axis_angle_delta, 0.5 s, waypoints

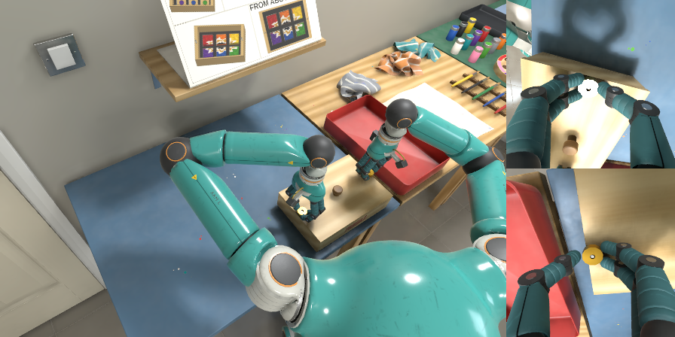R 457 -104 82, 3 1 -100, -43 91 -1, 24, tips 0 -21 146, 12 21 147, -12 20 147. L 332 125 85, -1 1 -100, 75 66 0, 16, tips 0 17 145, 12 -16 146, -12 -18 146. Base. Camera -139 320 862, 62 -8 -78, -8 -100 3

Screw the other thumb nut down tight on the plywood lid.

right position: 0.1 -0.1 0.0; gripper: 0.4; thumb: 0.0 1.2 -0.3; index: 0.0 -1.0 -0.2; middle: 0.0 -0.8 -0.2
left position: 0.1 -0.1 0.0; rotation: -0.93 -0.37 0.00 0.1; gripper: 0.1; thumb: 0.0 -1.1 -0.4; index: 0.0 0.8 -0.3; middle: 0.0 0.5 -0.1
base: 0.0 0.0 0.0
